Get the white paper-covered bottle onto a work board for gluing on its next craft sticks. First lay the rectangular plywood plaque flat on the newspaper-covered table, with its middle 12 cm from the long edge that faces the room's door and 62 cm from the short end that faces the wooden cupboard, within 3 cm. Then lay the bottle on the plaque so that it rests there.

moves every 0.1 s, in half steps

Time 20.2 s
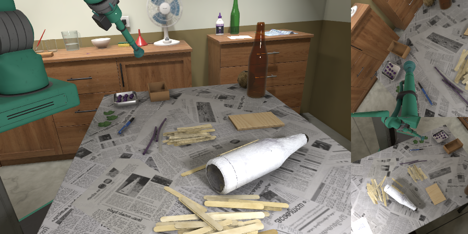C523 R470531449521569570574536443040e392420439

hold
R511504500497500500500
R527514499496500501500
R547526497491500503500
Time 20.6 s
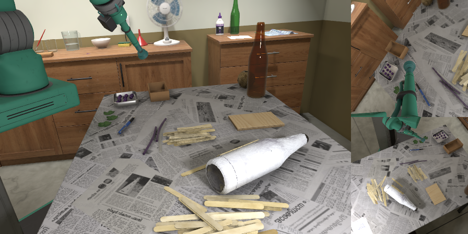C523 R474533449520571568574535442040e394420439

R567536495486502502500
R579542494477504499500
R584546496473504495500
R584544496472506491500
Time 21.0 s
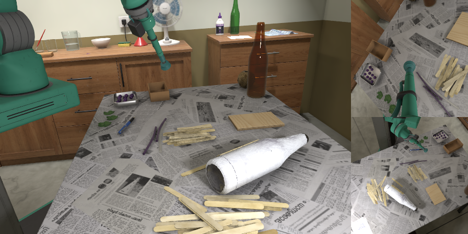C523 R492543447521581555573524436040e404424438

R582544494471510486500
R578540493471512481500
R571536494471510478500
R567532495472510476500
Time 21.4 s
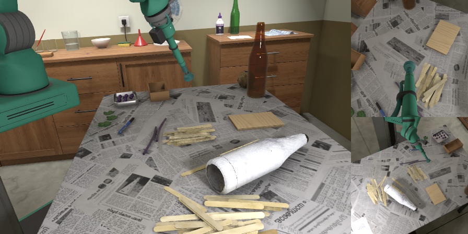C523 R509553446535587535570501429040e410426441

R564532495475512474500
R565534494474512472500
R568536494473510474500
R575540495472510476500
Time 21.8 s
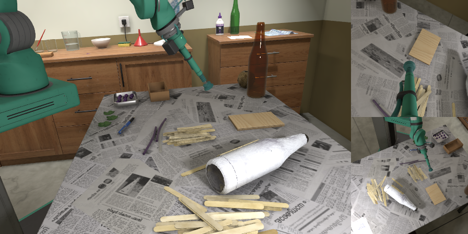C523 R524561445552584516563475426040e414430445

R582544494472510479500
R585546492475510482500
R585544492478508482500
R582542494485506484500
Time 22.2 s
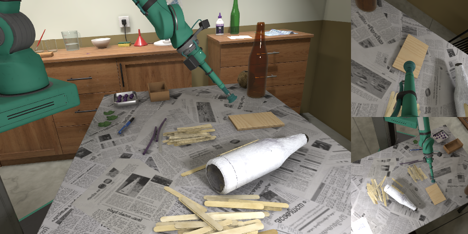C523 R543572443562578498554455429040e426442449

R578538496493504490500
R562530494497502494500
R543520496
R524506499
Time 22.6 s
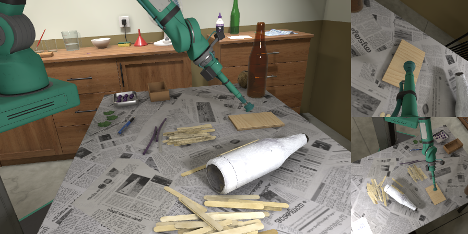C523 R555578442564576496552453429040e436453449

hold
R500498500
hold
hold
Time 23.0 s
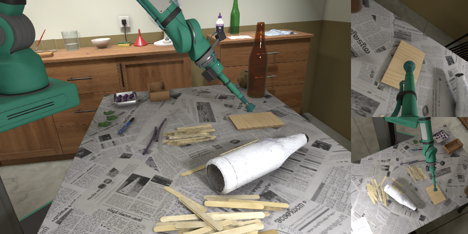C523 R556579442565576496552452429040e437454449

hold
R500496500
hold
R499496501
hold
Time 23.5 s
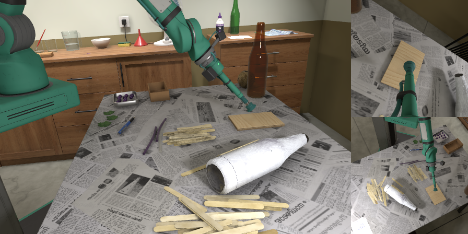C523 R556578442565576496552452429040e437454449

hold
hold
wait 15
R503502500501500507500
R506506500501500516500
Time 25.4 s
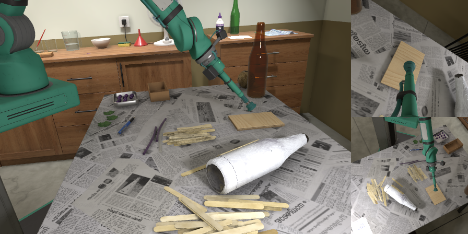C523 R557578442563577496553453429040e438452449

R506514500502500526500
R506518500502500537460e533524500
R504534499501500548500
R493540487498502562500
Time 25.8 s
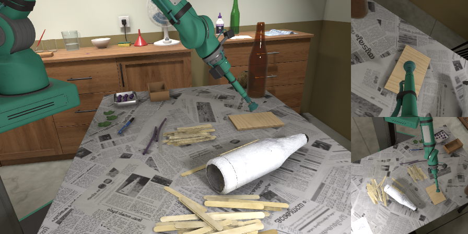C523 R560579448559581504559461429040e445451449

R495520466492506570500
R486536447486510582500
R487530433482512583500
R487524427479514577500
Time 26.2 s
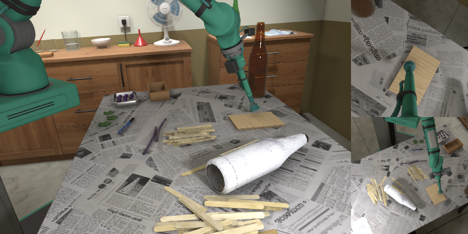C523 R561583450534594508570481431000e452459449

R487520433482514569500
R488516449485512558500
R488514467490508545500
R491518484495506530500
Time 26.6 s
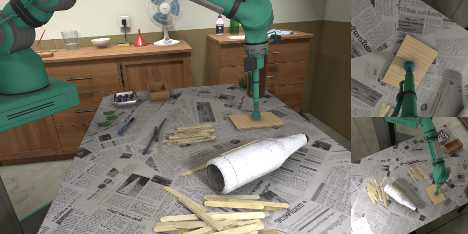C523 R560586442504600501570497428000e464477448

R492520494
R494512503498500504500
R497502503
hold
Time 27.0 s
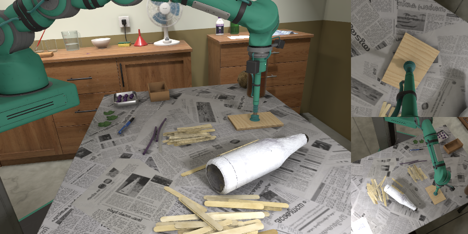C523 R559588442500600500569500428000e467485448

hold
R499482499
R493460496
R482436489
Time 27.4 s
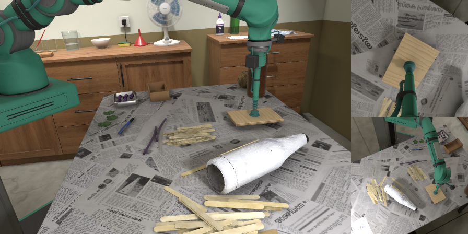C523 R558583441500600500569499428000e466481448

R469428482501502501500
R457446475
R446476468500502503500
R440490465
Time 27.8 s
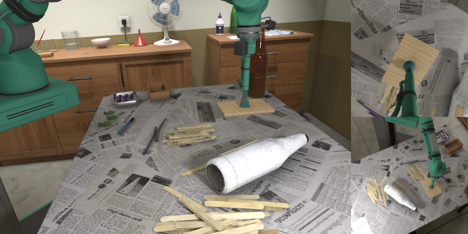C523 R547573435501600500568500427000e458465445

R432492460499502501500
R422498455499504501500
R417500452501504501500
R414500449500504503500
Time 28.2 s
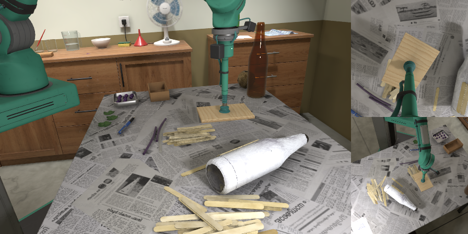C523 R529573425501600500566500425000e447452441

R413498450500504503500
R413498450500504503500
R414498449500506503500
R414500449
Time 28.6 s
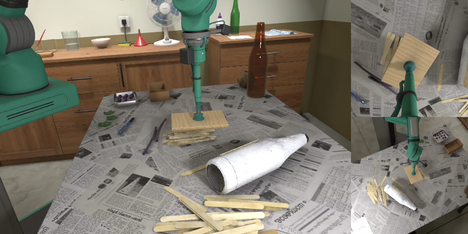C523 R509573414501600500564500423000e435442436

R413500448499504501500
R413498448499506501500
R413498450
R414500449500504503500
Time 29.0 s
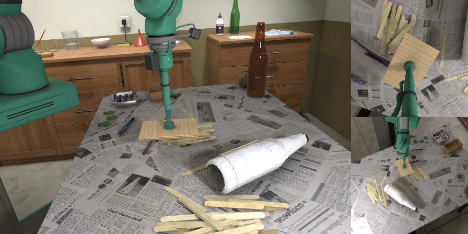C523 R489573402501600500561500421000e423435432

R414500449
R414500449499504501500
R414508449499504501500
R417518452500504503500
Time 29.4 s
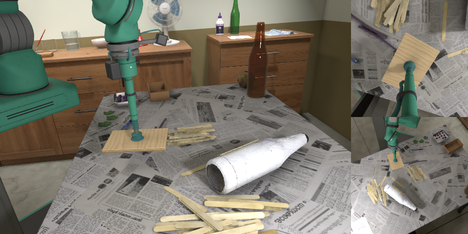C523 R469574391501600501559500419000e412431428

R426534459
R440544465497502503500
R461540476
R479532487
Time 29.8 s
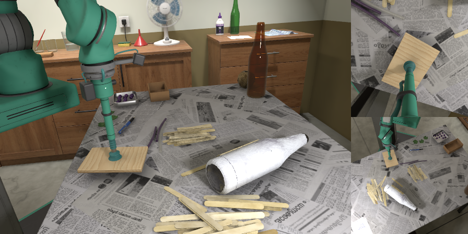C523 R458583384500600500557500418000e410432423

R492516494
R499504499500500500500
hold
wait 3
R501500501
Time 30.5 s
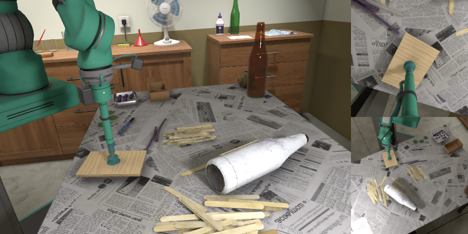C523 R457584384500600500557500418000e410433422

R503502500
hold
hold
R501498501
hold
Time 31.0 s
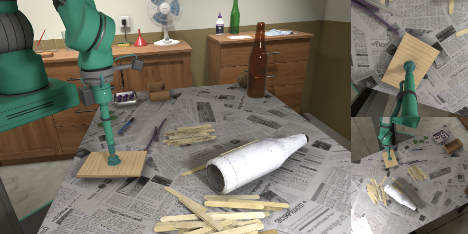C523 R457585384500600500558500418000e410434422

R500506500
R500516500
R501518501
R501514501500500500530
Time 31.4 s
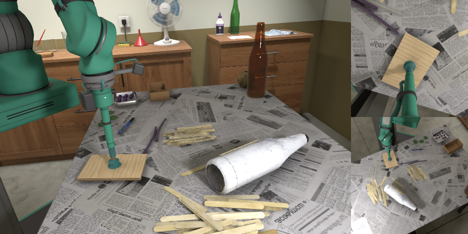C523 R457588384500600500558500418000e412435421

hold
hold
hold
R500500500
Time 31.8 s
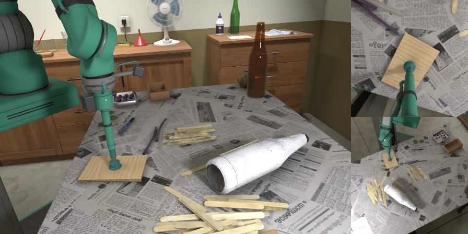C523 R457589384500600500558500418040e412435421

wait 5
R499498501
hold
hold
R504480502499500499500
R511458500497500497500
